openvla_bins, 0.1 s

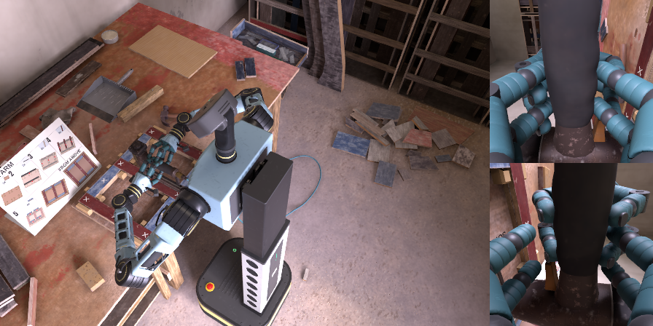R -368 -2 1693, -51 79 -33, -11 -44 -89, 58, tips 19 -37 131, 19 37 131, -19 37 131, -19 -37 131. L -357 6 1678, 50 -70 50, 0 58 81, 34, tips 19 25 130, 19 -25 130, -19 -21 130, -19 25 131. Base. Camera 2382, -1 -59 -81

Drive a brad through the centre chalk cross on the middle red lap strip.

129 129 130 128 128 128 134 128 128 128 128 128 128 128 128 128 128 128 128 128 130 131 125 132 125 43 128 128 128 128 128 128 128 128 128 128 128 128 128 128 128
